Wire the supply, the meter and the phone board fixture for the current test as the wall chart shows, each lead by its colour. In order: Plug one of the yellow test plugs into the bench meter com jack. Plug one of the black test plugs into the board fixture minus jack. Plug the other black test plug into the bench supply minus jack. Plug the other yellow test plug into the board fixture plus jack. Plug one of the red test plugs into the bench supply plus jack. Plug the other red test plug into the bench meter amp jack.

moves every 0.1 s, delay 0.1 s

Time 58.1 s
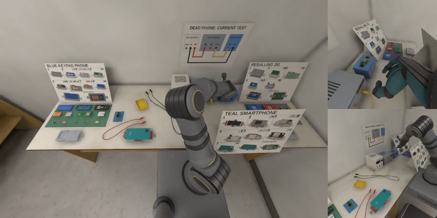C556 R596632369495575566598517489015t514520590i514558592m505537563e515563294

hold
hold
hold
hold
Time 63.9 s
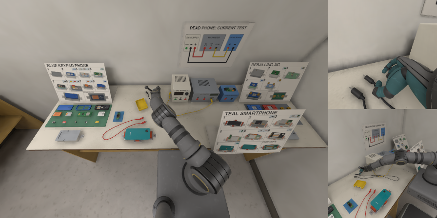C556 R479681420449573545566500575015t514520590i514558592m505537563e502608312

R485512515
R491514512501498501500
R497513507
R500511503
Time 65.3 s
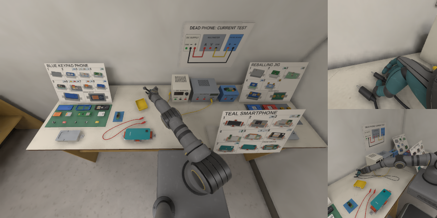C556 R474687425447573544564500577011t514523590i514555592m505537563e511622317

Rt500502500i501495500
Ri501495500
Rt500502500i501495500
Rt500503500i500495500
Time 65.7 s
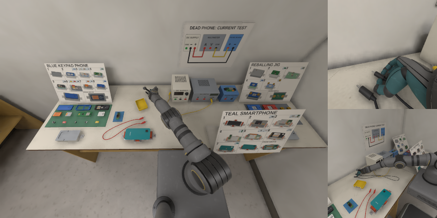C556 R474687425447573544564500577006t515525590i515550592m505537562e511622317

Rt500499500i500499500
Rt500507496i501493495m500500499
Rt501515492i503486490m500500497
Rt502518490i504485489
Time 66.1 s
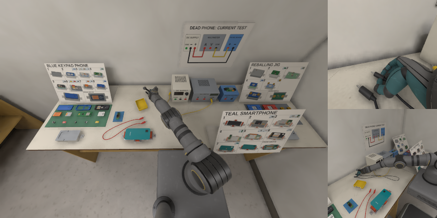C556 R474687425447573544564500577003t515526590i515548591m505537562e511622317

Rt501513494i502488493m500500497
R501496500t502514494i503487493m500500497
R501491500i503487492
R502479499500501500500m500500497
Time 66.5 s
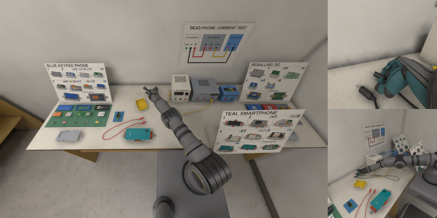C556 R474687425447573544564500577001t514528589i516547591m505537558e511622317

R505466497t502509496i502490494
R512452492499503500500t502508497i502491495m500500498
R520443487499505499500m500500498
R530439482499508499500t502510496i501489493m500500498
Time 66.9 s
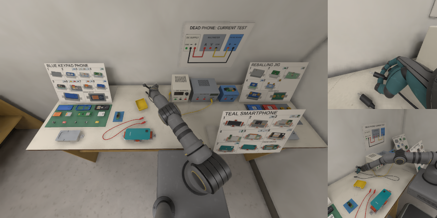C556 R475677424448573545565500576002t515528589i517547592m505537555e508611316

R537440478499510499500t502512494i501487491m500500498e492431474
R545444475499511499500t502514493i502485490m500501498e496437472
R550449474499511500500t503516491i504484488e501443471
R555456473498512500500t503518490i504482487e506449472
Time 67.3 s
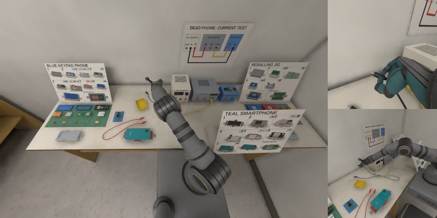C556 R486658417453574549572500569002t515528589i516547592m505538553e505590309

R559462473498512500500t503519489i504482486e509455474
R563470473498512501500e511462476
R566477474498512501500
R569484474498512502500
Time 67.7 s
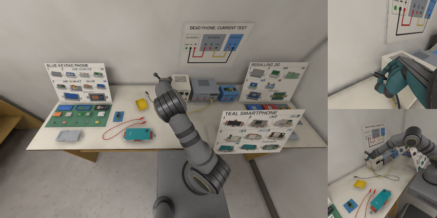C556 R505647409459574553580501560002t515528589i516547591m505538553e506575301

R570489475498511502500
R571495476499511502500
R571499476499511502500
R572502477499511503500t503517491i504483487
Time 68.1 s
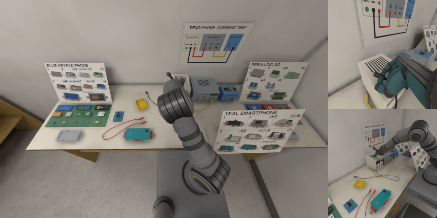C556 R526643402464574557587504550002t515529589i516547591m505538553e510568296

R572504478498510503500t502513494i503486491m500500499
R572506479498510503500t501508496i502490493
R572508480498510503500t502507497i502491494
R572510480498510503500e518500514
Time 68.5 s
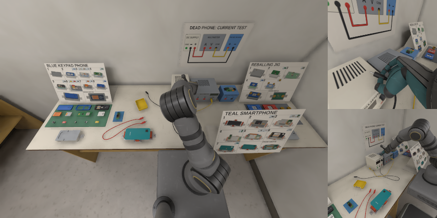C556 R548645395468574560591508540002t515528589i517547592m505538552e512566296

R572511480498510503500m500500501e522501517
R572511481498510503500e526502519
R572513482498510504500e529505520
R571514483498510504500e532507521
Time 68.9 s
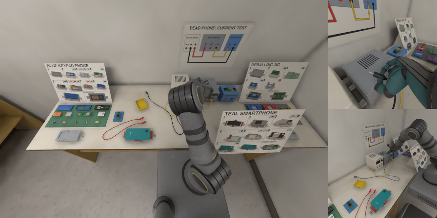C556 R570648389472574561595511530002t515528590i517547592m505538552e517567301

R571516484498510504500e535509521
R571517485498510504500
R571518485498511503500
R570521486498510503500
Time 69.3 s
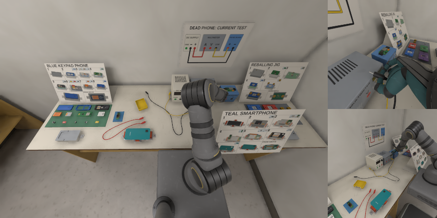C556 R592653384475574563597516519002t515528590i517547592m505538553e528570307

R569523487498510504500t502511496i501489493
R568527488498510504500t502509496i500490493
R567531490498510504500t502512495i501488492
R564536491499510504500t502514494i503487491
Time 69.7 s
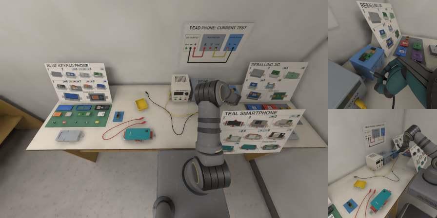C556 R614661381479574563598520508002t515528590i517547591m505538553e541576314

R560539493499510504500t503516492i502485488
R549539497500508504500t503518491i502483487
R538535500501506503500t503519489i504482486
R524526506501504502500
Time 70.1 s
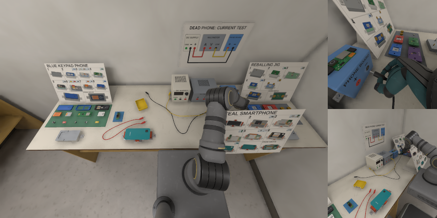C556 R632672379482574564597525499002t515528590i516547591m505538553e555587318

R514517509
R507509510t503517491i504483487
R503504508t502513494i503487491m500500499
R501501505t502508497i502490494
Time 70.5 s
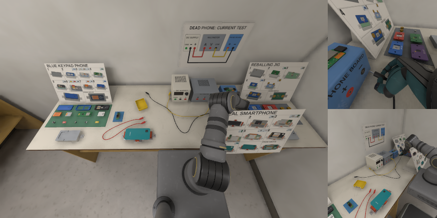C556 R636678381482574565596526496002t515528590i516547591m505538553e561595319

R500500503i502491494
hold
Rt501508497m500500501
hold
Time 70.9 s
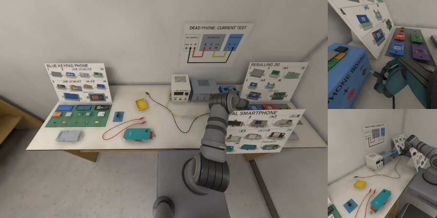C556 R637678382483574565596526496002t516528590i517547592m505538552e561596319

hold
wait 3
R499500500
hold
hold
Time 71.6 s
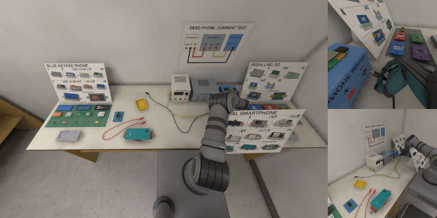C556 R637678382483574565596526496002t516528590i517547592m505538553e561596319

hold
R500500501497498498500
R500499502494497497500
R500499502491496495500
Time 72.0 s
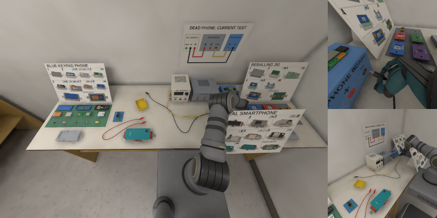C556 R636678382483574565597526496002t516528590i517547592m505538553e561596319

R500499502489496495500
R500500502489495495500
R500500503489496495500
R500500502492497496500
